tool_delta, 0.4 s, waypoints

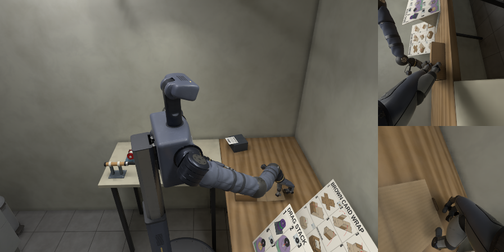R 484 1175 1076, -3 96 -29, 91 15 39, 25, tips 17 19 106, 16 74 107, 6 43 75, -10 40 66, -21 39 59. L 166 1162 1261, 62 72 31, -57 14 81, 31, tips 56 -104 74, 25 -146 93, 6 -153 102, -18 -145 97, -40 -123 85. Base. Camera 1192, -3 52 85, 100 6 0

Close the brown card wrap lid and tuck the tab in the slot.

R502498508500500500501t501499500i500499500m500500500r500499500l500500500 L504504506495501503486t500500500i503503504m509511510r500501500l500500500 B500500500
